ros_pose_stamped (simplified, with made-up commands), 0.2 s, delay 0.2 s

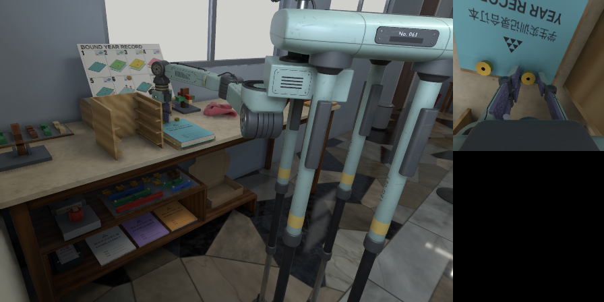R 660 -495 61, 0 0 -100, 53 85 0, 32. Base. Camera 300 802 521, 3 -91 -42, -100 -6 6
pose: {position: {x: 0.6604, y: -0.4952, z: 0.0614}, orientation: {x: 0.274, y: 0.962, z: 0.001, w: 0.001}}
gripper: {position: 0.0325}
base: {forward: 0.0000, left: 0.0000, turn_left: 0.000}

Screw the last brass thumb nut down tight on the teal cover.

pose: {position: {x: 0.6602, y: -0.4953, z: 0.0615}, orientation: {x: 0.274, y: 0.962, z: 0.001, w: 0.001}}
gripper: {position: 0.0125}
